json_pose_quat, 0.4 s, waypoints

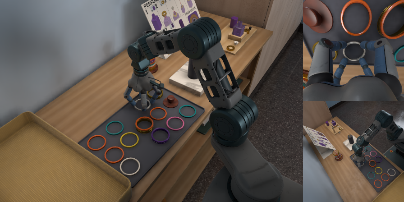R 601 -142 28, 1 0 -100, 72 70 0, 60, tips 0 -40 157, 40 0 157, 0 40 157, -40 0 158. Base. Camera 56 508 843, 44 -57 -69, -81 -59 -2
{"arm": {"position": [0.601, -0.142, 0.028], "rotation": [0.003, 0.389, 0.921, 0.001], "gripper": 0.060, "thumb": [0.000, -0.040, 0.157], "index": [0.040, 0.000, 0.157], "middle": [0.000, 0.040, 0.157], "ring": [-0.040, 0.000, 0.158]}, "base": [0.000, 0.000, 0.000]}

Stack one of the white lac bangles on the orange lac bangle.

{"arm": {"position": [0.602, -0.140, 0.028], "gripper": 0.034, "thumb": [0.000, -0.033, 0.157], "index": [0.033, 0.000, 0.157], "middle": [0.000, 0.033, 0.157], "ring": [-0.033, 0.000, 0.158]}}
